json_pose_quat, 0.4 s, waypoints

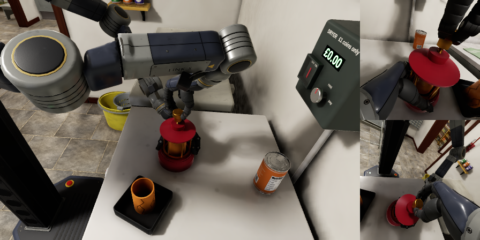R 557 -43 194, 0 0 -100, -76 65 0, 23, tips 15 29 124, 24 67 125, 6 67 124, -10 43 56, -22 41 51. L 559 -37 38, -3 -77 -64, -100 4 0, 96, tips 16 12 123, 21 -102 125, 4 -108 125, -13 -105 121, -28 -97 106. Base. Camera 565 -485 556, -1 75 -66, 100 5 5
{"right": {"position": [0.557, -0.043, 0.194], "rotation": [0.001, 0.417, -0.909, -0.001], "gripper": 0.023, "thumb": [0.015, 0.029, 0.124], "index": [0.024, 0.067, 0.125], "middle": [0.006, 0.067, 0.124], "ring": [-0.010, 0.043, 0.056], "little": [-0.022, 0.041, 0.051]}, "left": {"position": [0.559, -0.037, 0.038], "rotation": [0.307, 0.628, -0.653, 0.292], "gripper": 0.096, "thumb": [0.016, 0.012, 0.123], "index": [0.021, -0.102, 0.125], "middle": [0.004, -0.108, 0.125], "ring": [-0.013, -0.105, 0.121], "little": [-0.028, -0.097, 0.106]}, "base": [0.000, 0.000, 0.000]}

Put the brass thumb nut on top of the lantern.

{"right": {"position": [0.557, -0.044, 0.191], "rotation": [-0.002, 0.377, -0.926, -0.002], "gripper": 0.008, "thumb": [0.017, 0.045, 0.119], "index": [0.023, 0.058, 0.123], "middle": [0.005, 0.061, 0.122], "little": [-0.021, 0.041, 0.052]}, "left": {"position": [0.558, -0.037, 0.036], "rotation": [0.305, 0.627, -0.655, 0.292], "gripper": 0.087, "thumb": [0.009, -0.011, 0.127], "index": [0.021, -0.090, 0.128], "middle": [0.005, -0.095, 0.127], "ring": [-0.012, -0.101, 0.122]}}
